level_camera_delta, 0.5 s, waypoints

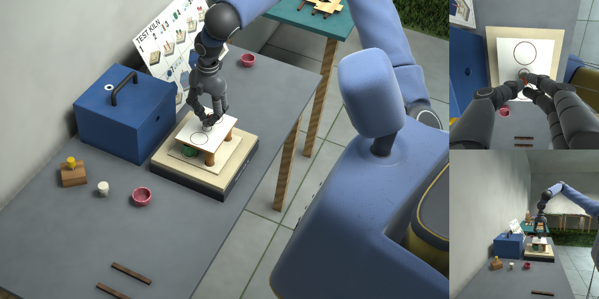R -1 1164 1218, 0 100 0, 89 0 -46, 0, tips 0 -10 176, 15 12 178, -15 8 177. Base. Camera 2164, 3 73 68, 100 -5 0

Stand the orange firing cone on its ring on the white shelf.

R498509500485500501500t500503499i500495498m500501500 B500500500
